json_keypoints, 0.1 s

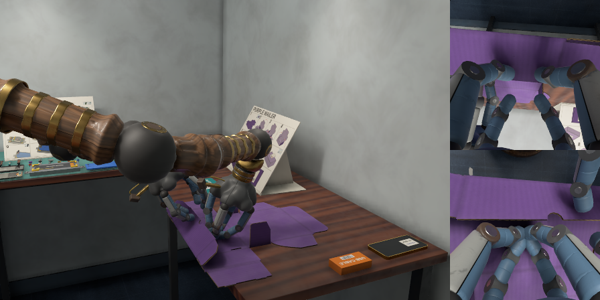R 725 -175 20, -29 21 -93, 72 69 -7, 1, tips 0 -11 177, 10 -1 178, 2 10 177, -8 0 176. L 694 -72 63, 57 -9 -81, -54 70 -46, 48, tips 0 33 178, 34 0 179, 0 -35 179, -34 0 179. Base. Camera 259 -1126 538, 44 86 -25, 89 -45 1
{"right": {"points": [760.6, -200.3, 131.6, 717.8, -182.0, 20.4, 733.1, -167.2, 19.0], "thumb": [0.0, -11.3, 177.5], "index": [10.1, -1.4, 178.0], "middle": [1.6, 9.7, 176.8], "ring": [-8.3, -0.1, 176.2]}, "left": {"points": [625.5, -61.3, 160.7, 675.8, -48.4, 47.3, 712.8, -96.1, 78.7], "thumb": [0.0, 32.8, 177.5], "index": [34.1, 0.0, 178.8], "middle": [-0.1, -34.8, 178.7], "ring": [-34.3, 0.3, 178.7]}, "base": [0.0, 0.0, 0.000]}

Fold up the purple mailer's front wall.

{"right": {"points": [757.8, -198.9, 118.4, 715.0, -179.9, 7.5, 729.3, -166.0, 6.2], "thumb": [0.0, 1.7, 169.5], "index": [-10.9, -0.5, 164.0], "middle": [-0.2, -9.4, 164.8], "ring": [8.8, -0.2, 165.2]}, "left": {"points": [629.9, -60.6, 153.1, 680.9, -48.6, 39.5, 718.6, -98.2, 73.2], "thumb": [0.0, 35.9, 179.8], "index": [34.3, -0.1, 179.2], "middle": [-0.1, -34.4, 178.7], "ring": [-34.4, 0.3, 178.7]}, "base": [0.2, -0.1, 0.000]}
